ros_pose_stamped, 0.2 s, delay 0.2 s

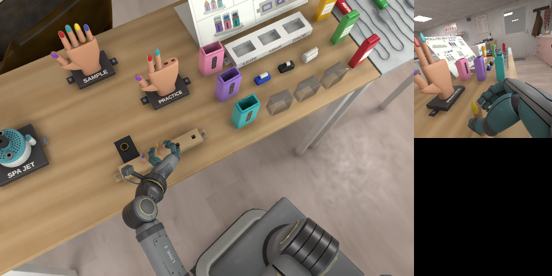R 493 66 81, 77 -27 -57, -32 -95 1, 27, tips 13 20 104, 18 59 105, 3 59 106. Base. Camera 177 239 1061, 24 -27 -93, -69 -73 3
pose: {position: {x: 0.4927, y: 0.0661, z: 0.0809}, orientation: {x: 0.876, y: -0.143, z: 0.455, w: 0.077}}
gripper: {position: 0.0271}
thumb: {thumb_x: 0.0127, thumb_y: 0.0195, thumb_z: 0.1043}
index: {index_x: 0.0178, index_y: 0.0591, index_z: 0.1054}
middle: {middle_x: 0.0032, middle_y: 0.0593, middle_z: 0.1056}
base: {forward: 0.0000, left: 0.0000, turn_left: 0.000}

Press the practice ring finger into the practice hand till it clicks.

pose: {position: {x: 0.4924, y: 0.0662, z: 0.0719}, orientation: {x: 0.876, y: -0.143, z: 0.454, w: 0.076}}
gripper: {position: 0.0269}
thumb: {thumb_x: 0.0133, thumb_y: 0.0189, thumb_z: 0.1043}
index: {index_x: 0.0179, index_y: 0.0589, index_z: 0.1053}
middle: {middle_x: 0.0033, middle_y: 0.0592, middle_z: 0.1056}
base: {forward: -0.0001, left: 0.0000, turn_left: 0.000}
